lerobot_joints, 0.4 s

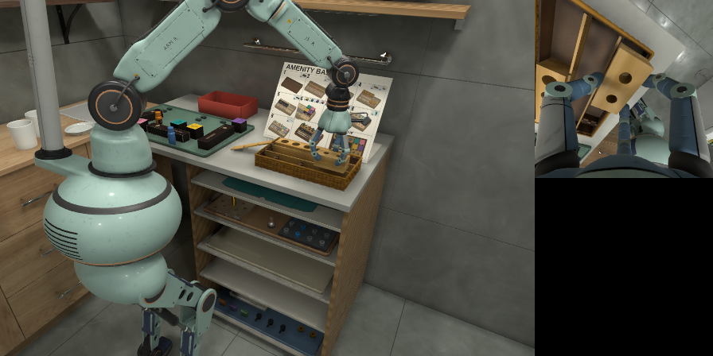R joints 52 37 87 8 52 124, 327 -441 923, -1 1 -100, -100 2 1, 57, tips 0 -40 147, 30 19 146, -30 18 146. Torso joints 265. Base. Camera -613 -718 1390, 77 40 -50, 47 -88 2
{"j1.pos": 52.2, "j2.pos": 36.5, "j3.pos": 87.5, "j4.pos": 8.5, "j5.pos": 51.9, "j6.pos": 123.7, "grip.pos": 40, "thumb_x.pos": 0.0, "thumb_y.pos": -39.7, "thumb_z.pos": 146.7, "index_x.pos": 29.8, "index_y.pos": 18.5, "index_z.pos": 146.2, "middle_x.pos": -30.0, "middle_y.pos": 18.4, "middle_z.pos": 146.1, "t1.pos": 265.1, "forward.pos": 0.0, "left.pos": 0.0, "turn_left.pos": 0.0}

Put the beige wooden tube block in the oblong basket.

{"j1.pos": 52.1, "j2.pos": 36.6, "j3.pos": 87.7, "j4.pos": 8.4, "j5.pos": 51.4, "j6.pos": 123.7, "grip.pos": 30, "thumb_x.pos": 0.0, "thumb_y.pos": -29.0, "thumb_z.pos": 144.4, "index_x.pos": 27.6, "index_y.pos": 11.1, "index_z.pos": 145.1, "middle_x.pos": -28.8, "middle_y.pos": 11.8, "middle_z.pos": 145.1, "t1.pos": 265.1, "forward.pos": 0.0, "left.pos": 0.0, "turn_left.pos": 0.0}
